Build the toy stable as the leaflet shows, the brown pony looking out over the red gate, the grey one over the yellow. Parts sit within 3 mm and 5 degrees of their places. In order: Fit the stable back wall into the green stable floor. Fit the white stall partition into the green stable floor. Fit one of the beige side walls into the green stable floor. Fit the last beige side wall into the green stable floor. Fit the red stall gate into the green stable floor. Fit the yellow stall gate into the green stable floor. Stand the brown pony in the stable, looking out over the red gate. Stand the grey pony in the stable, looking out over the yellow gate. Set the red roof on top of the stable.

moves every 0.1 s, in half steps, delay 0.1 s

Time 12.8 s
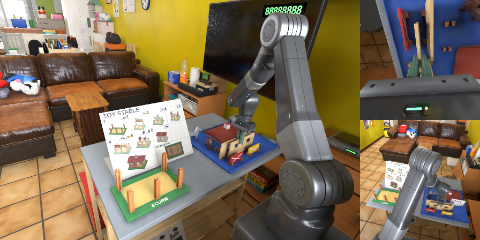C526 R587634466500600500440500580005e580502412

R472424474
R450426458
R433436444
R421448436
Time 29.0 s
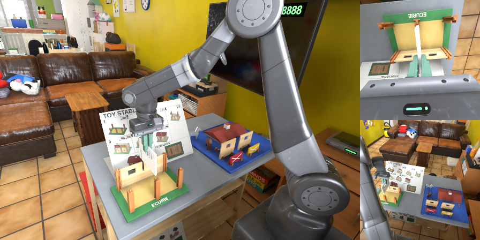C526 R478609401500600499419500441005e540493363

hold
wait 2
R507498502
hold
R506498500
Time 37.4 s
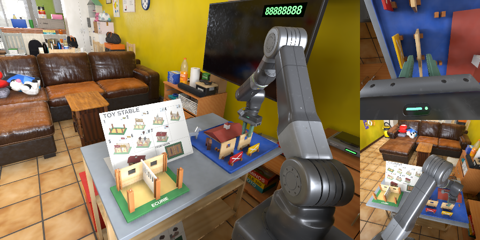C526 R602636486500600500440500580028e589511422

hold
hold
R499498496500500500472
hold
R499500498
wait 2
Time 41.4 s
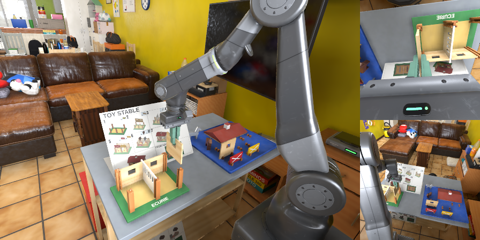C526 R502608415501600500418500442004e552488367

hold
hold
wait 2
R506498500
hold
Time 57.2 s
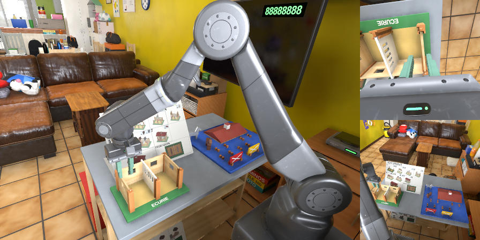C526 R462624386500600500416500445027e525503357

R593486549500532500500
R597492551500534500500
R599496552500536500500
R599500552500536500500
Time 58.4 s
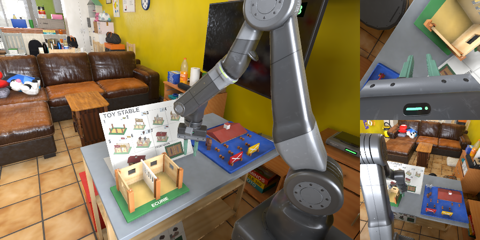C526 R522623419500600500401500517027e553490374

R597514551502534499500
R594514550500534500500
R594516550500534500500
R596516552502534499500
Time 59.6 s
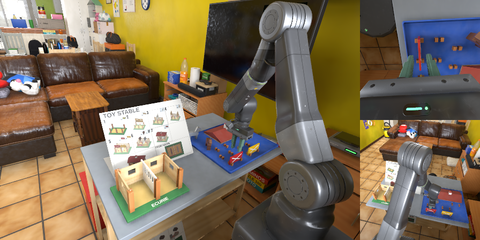C526 R580636450500600500438500578027e576497404

R504504502
hold
hold
hold
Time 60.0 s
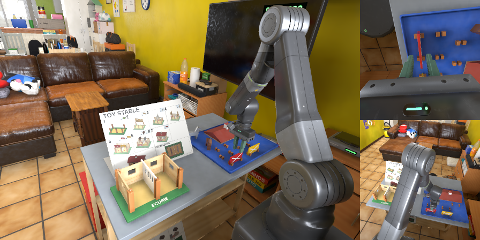C526 R582638452500600500440500580027e576499406

hold
R497498497
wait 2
R499500498
hold
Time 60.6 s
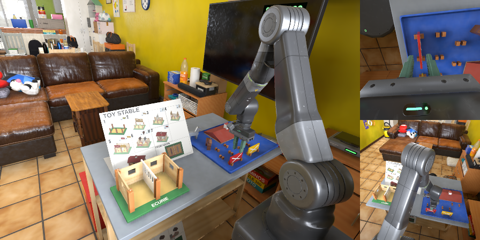C526 R581638451500600500440500580027e576499406

hold
R500514497
R499530498
R500538500
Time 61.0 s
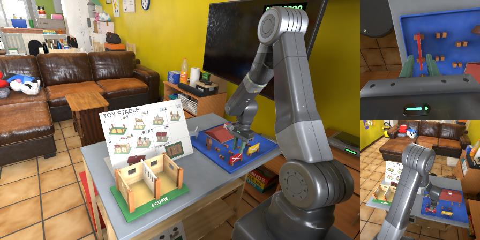C526 R581640451500600500440500580027e576500407

R500538500
R500532497
R500524497
R500512497
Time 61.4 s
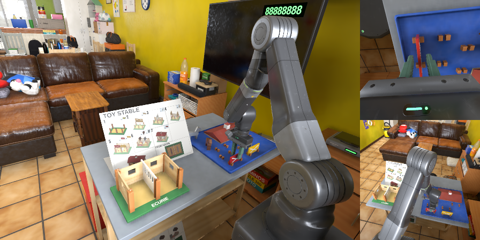C526 R581648452500600500440500580027e574505413

hold
hold
R500498497500500500472
hold
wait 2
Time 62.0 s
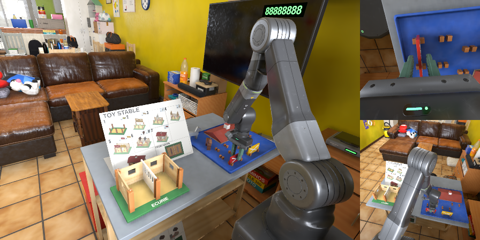C526 R581649451500600500440500580027e574506414

hold
hold
hold
hold
R499480498
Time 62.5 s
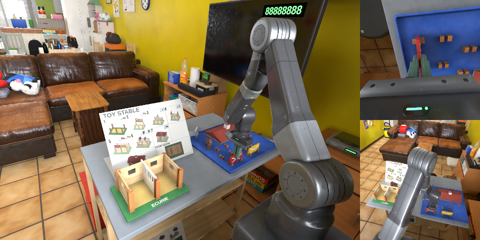C526 R581649451500600500440500580004e574506414

R497456497
R485434489
R469424477
R447428461
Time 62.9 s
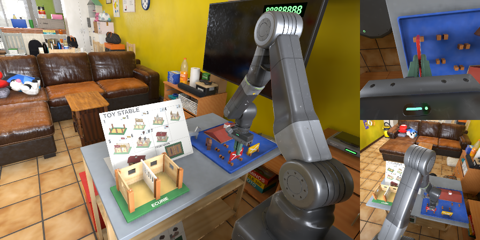C526 R580641451500600500440500580004e575500408

R428438448
R417450442
R414460437
R411468437
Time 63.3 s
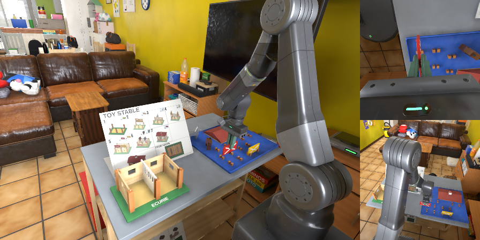C526 R566628441501600500440500580004e570491391

R409472436
R408476437
R408480434498502501500
R408482434
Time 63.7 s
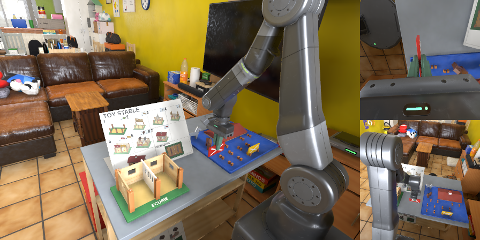C526 R547621428501600500440500580004e565487378

R407484436
R408486437
R407490436
R407492436
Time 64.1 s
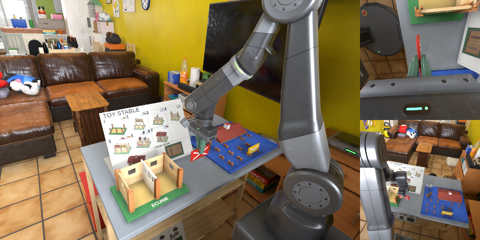C526 R527618414501600500441500580004e560486368

R407494436
R407494436
R407496436
R407500436
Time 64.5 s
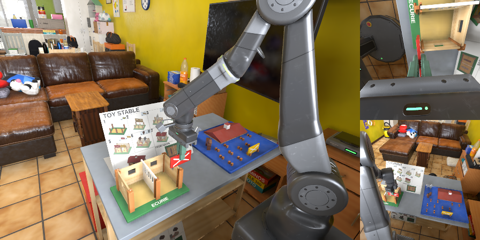C526 R507616400501600500441500580004e552487362

R407502436
R409506439500502503500
R417510445
R439514458
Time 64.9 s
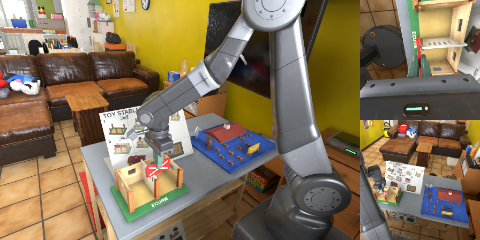C526 R487617386500600500441500581004e543491356

R461516473
R483510486
hold
hold
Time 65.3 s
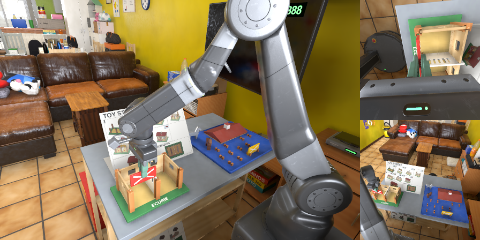C526 R477620379500600500441500581004e536494353

hold
R501500502
hold
R503506500
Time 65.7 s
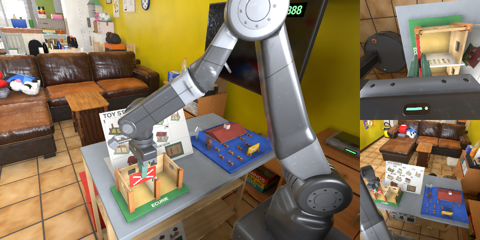C526 R477620379500600500441500581004e536494353

R503516500
R503526500498500501500
R503528500
R503534500
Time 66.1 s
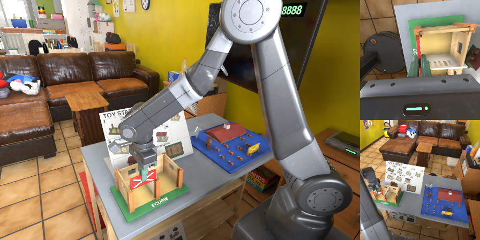C526 R477624380500600500441500581004e534496354

R502548499
R497568497
R496574495
R500582500
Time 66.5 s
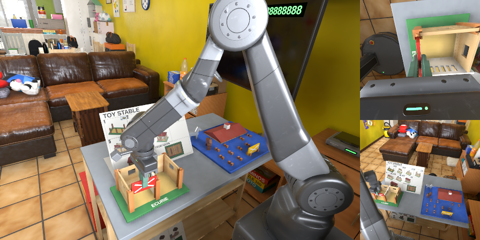C526 R477633380499600500441500581005e528499355

R503566500
R503548500
R503534500
R503520500
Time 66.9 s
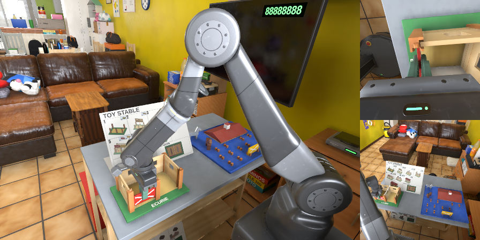C526 R477646379500600500441500581005e519507356

hold
R503502500
hold
hold
R503498500500500500500
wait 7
R503498500500500500523
hold
hold
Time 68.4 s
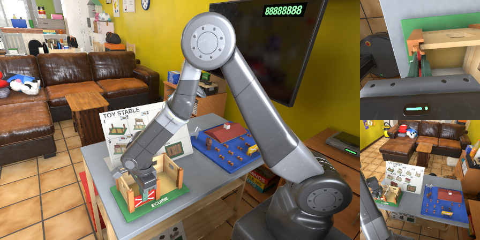C526 R477648379500600500441500581005e518509356

hold
hold
hold
hold
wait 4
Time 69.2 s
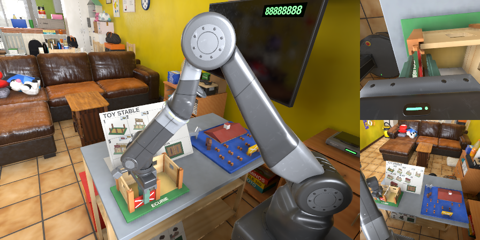C526 R477647380500600500441500581028e518509356

R503498500500500503500
hold
hold
R503496500
R503482500
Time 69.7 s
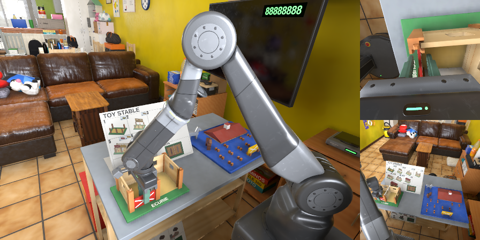C526 R477647380499600500441499581028e518508356

R504460502
R507432502
R512410505
R529402518
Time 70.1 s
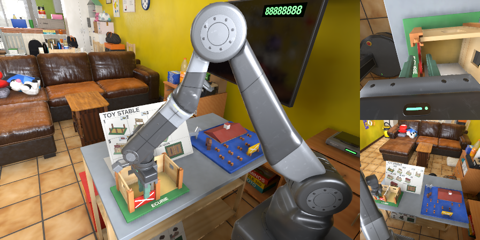C526 R478639380499600500441499581028e524503356

R547408533
R565422544
R577438552
R587456560
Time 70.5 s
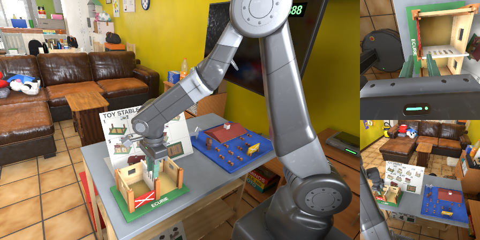C526 R487620386499600500441499581028e541492357

R591470561
R592480563500498497500
R593486564
R595492566
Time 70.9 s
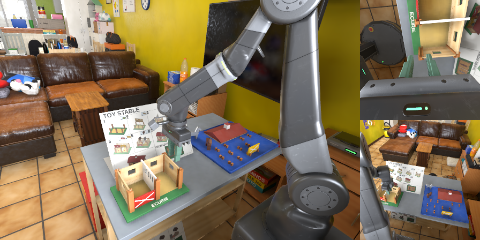C526 R505613399499600499441500581028e555486360

R595496566
R595502566
R595506566
R595508566
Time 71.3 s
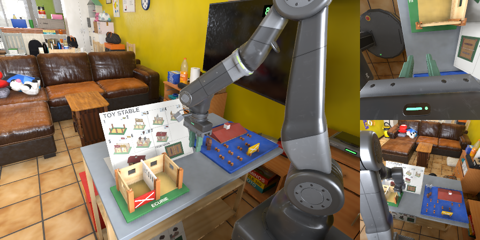C526 R525612413499600499441500581028e564484365

R593512564
R593514564502498499500
R592516566
R593518564
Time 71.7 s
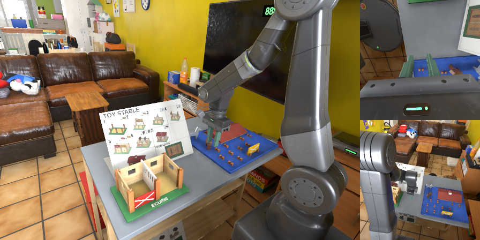C526 R545614427499600499440500580028e569484373

R593522564
R592524566
R592524566
R592526566
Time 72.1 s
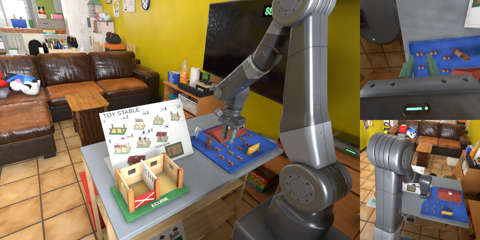C526 R565618441499600499440500580028e574487384

R592528563
R591530564
R591532564
R589534563502498499500
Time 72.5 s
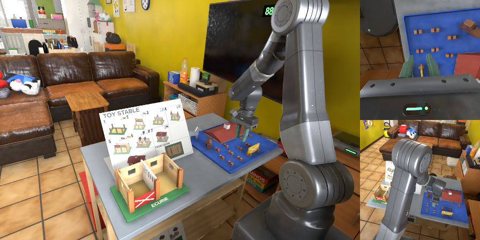C526 R584624455499600499440500580028e581493398

R588536561
R583538558
R577540552
R557538538
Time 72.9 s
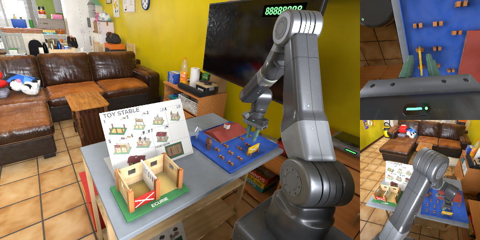C526 R603632468499600499439500580028e589501411

R533530522
R514516509
hold
hold
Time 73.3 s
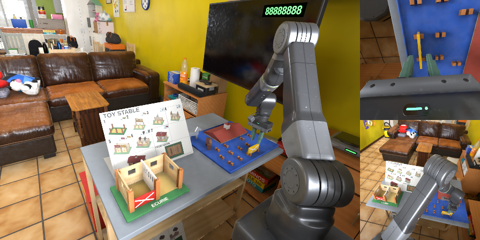C526 R612638474499600499439500580028e594508419

hold
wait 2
R497498497
R496498495
hold
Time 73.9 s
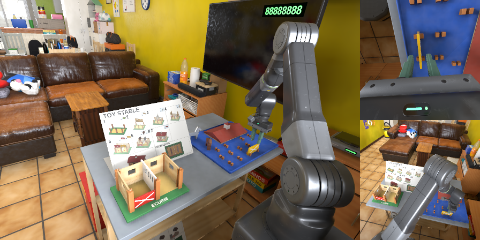C526 R611638474500600500439500580028e594508419

hold
hold
R500514497
R500530497
R500540497
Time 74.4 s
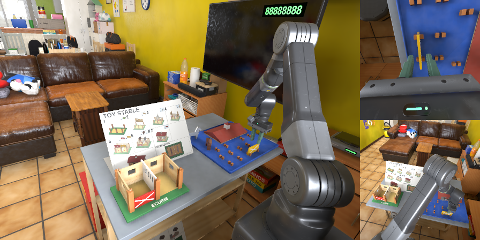C526 R611639474500600500439500580028e594508419

R499538498
R499532498
R500522497
R500510497
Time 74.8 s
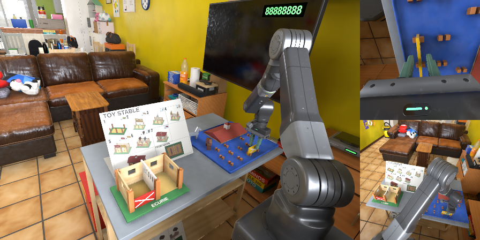C526 R611648474500600500439500580028e594513424

hold
hold
R499500498500500500472
hold
R500498497
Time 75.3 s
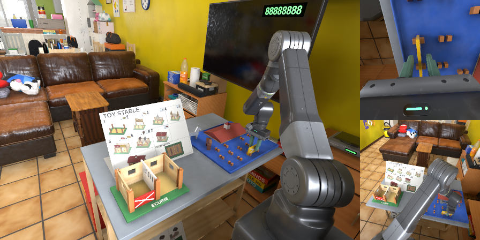C526 R611649474500600500439500580028e594514425

hold
hold
hold
hold
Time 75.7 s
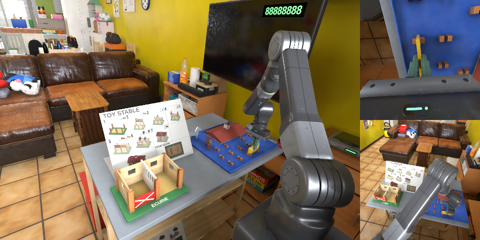C526 R611649474500600500439500580004e594514425

hold
R499480498
R496460495
R484446488
R469446477
